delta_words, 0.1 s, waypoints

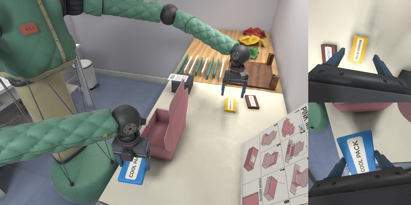R -103 585 416, 1 100 -1, 98 -1 -19, 85. L 372 616 847, -5 98 -17, -95 0 31, 85. Base. Camera 699, -4 61 79, 100 6 0

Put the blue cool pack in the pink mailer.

R right 3 away 50 cw 3 tipleft 1 close 3 L right 0 ccw 1 B500500500
